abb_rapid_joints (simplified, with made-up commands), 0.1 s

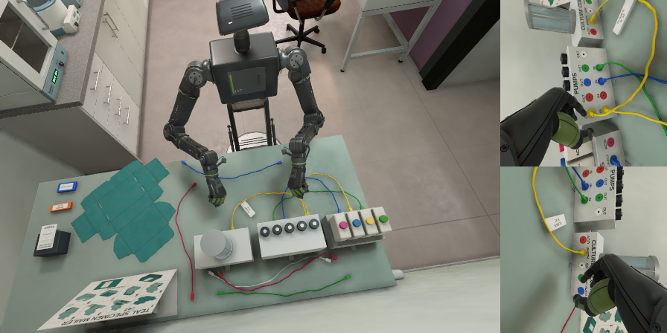R joints 26 38 -35 111 10 -67 -11, 544 -247 106, 43 -51 -74, 76 65 -1, 13, tips 15 27 124, 15 67 125, 6 44 74, -10 40 66, -22 39 60. L joints 30 18 -27 107 8 -74 -32, 583 170 160, 52 47 -71, -66 75 1, 14, tips 15 -26 125, 15 -67 125, 7 -44 74, -10 -40 66, -22 -39 60. Torso joints 461. Base. Camera 887 -41 1175, -42 -1 -91, 14 99 -7
T_ROB_R: MoveAbsJ [25.5,37.8,-35.4,110.9,10.1,-67.1,-10.8], v10, fine, tool0;
T_ROB_R: g_MoveTo 13.5;
T_ROB_R: Set_thumb [15.4,26.6,123.9];
T_ROB_R: Set_index [15.3,66.7,125.3];
T_ROB_R: Set_middle [6.1,43.5,74.1];
T_ROB_R: Set_ring [-9.8,40.5,65.9];
T_ROB_R: Set_little [-21.6,38.9,59.5];
T_ROB_L: MoveAbsJ [30.2,18.2,-27.2,106.7,7.7,-74.2,-32.1], v10, fine, tool0;
T_ROB_L: g_MoveTo 14.1;
T_ROB_L: Set_thumb [15.3,-26.4,124.5];
T_ROB_L: Set_index [15.2,-67.3,125.2];
T_ROB_L: Set_middle [6.5,-43.6,74.5];
T_ROB_L: Set_ring [-10.1,-40.1,66.2];
T_ROB_L: Set_little [-21.6,-38.7,59.6];
Set_torso [461.1];
Set_base [0.0,0.0,0.0];

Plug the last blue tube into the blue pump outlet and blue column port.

T_ROB_R: MoveAbsJ [23.8,36.1,-34.2,112.9,3.2,-74.7,-4.9], v150, fine, tool0;
T_ROB_R: g_MoveTo 13.4;
T_ROB_R: Set_thumb [15.3,26.7,123.9];
T_ROB_R: Set_index [15.9,66.2,125.2];
T_ROB_R: Set_middle [6.0,43.7,74.3];
T_ROB_R: Set_ring [-9.8,40.6,65.5];
T_ROB_R: Set_little [-21.4,38.8,59.6];
T_ROB_L: MoveAbsJ [30.7,14.6,-28.6,108.0,-0.9,-80.7,-26.7], v150, fine, tool0;
T_ROB_L: g_MoveTo 14.0;
T_ROB_L: Set_thumb [15.4,-26.3,124.5];
T_ROB_L: Set_index [14.3,-67.6,125.2];
T_ROB_L: Set_middle [6.5,-43.7,74.6];
T_ROB_L: Set_ring [-10.1,-39.9,65.5];
T_ROB_L: Set_little [-21.3,-38.7,59.6];
